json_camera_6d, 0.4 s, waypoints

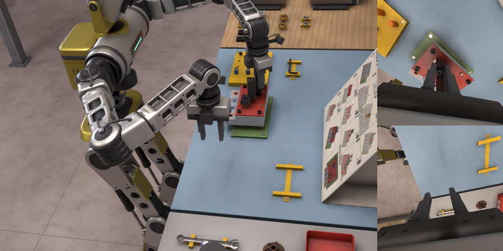R 65 27 1404, 12 75 65, 97 5 -24, 40. L 236 -143 1688, 12 75 65, 29 60 -74, 18. Base. Camera 2017, -12 -75 -65
{"right": {"position": [0.065, 0.027, 1.404], "rotation": [0.212, -0.658, 0.723, 0.970, 0.049, -0.239], "gripper": 0.040}, "left": {"position": [0.236, -0.143, 1.688], "rotation": [0.950, -0.279, 0.144, 0.289, 0.601, -0.745], "gripper": 0.018}, "base": [0.000, 0.000, 0.000]}

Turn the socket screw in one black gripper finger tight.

{"right": {"position": [0.065, 0.027, 1.404], "rotation": [0.212, -0.658, 0.723, 0.970, 0.049, -0.239], "gripper": 0.040}, "left": {"position": [0.232, -0.146, 1.691], "rotation": [0.297, -0.653, 0.697, 0.947, 0.107, -0.304], "gripper": 0.018}, "base": [0.000, 0.000, 0.000]}
